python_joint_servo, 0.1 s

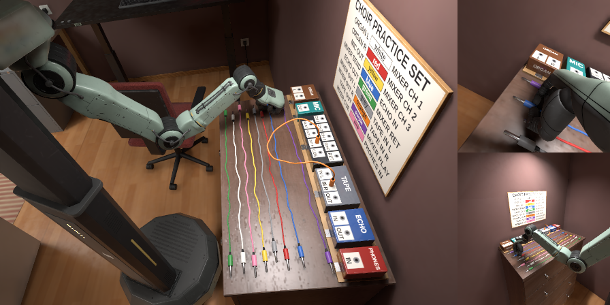R joints 48 27 91 3 -86 24, 549 -453 -1, 19 23 -96, 41 -90 -13, 0, tips 23 44 128, 24 69 130, 8 52 80, -13 49 71. Torso joints 682. Base. Camera -319 -712 797, 57 32 -76, 36 -92 -12
arm.servo_j([0.842, 0.474, 1.591, 0.053, -1.502, 0.419])
arm.gripper.move(0.000)
arm.move_thumb(0.023, 0.044, 0.128)
arm.move_index(0.024, 0.069, 0.130)
arm.move_middle(0.008, 0.052, 0.080)
arm.move_ring(-0.013, 0.049, 0.071)
torso.move(0.682)
base.move(0.000, 0.000, 0.000)

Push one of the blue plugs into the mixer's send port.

arm.servo_j([0.842, 0.478, 1.594, 0.053, -1.509, 0.419])
arm.move_thumb(0.026, 0.063, 0.117)
arm.move_index(0.028, 0.050, 0.118)
arm.move_middle(0.008, 0.053, 0.077)
arm.move_ring(-0.013, 0.050, 0.068)
